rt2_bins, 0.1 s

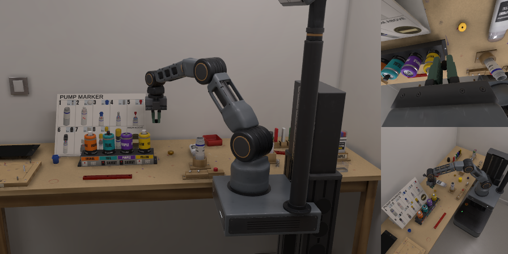R 396 -427 178, 0 1 -100, -100 -3 0, 13. Base. Camera 384 1246 647, -8 -95 -29, -100 8 1

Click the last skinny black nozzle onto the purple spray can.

0 145 136 133 128 128 128 254 128 128 128
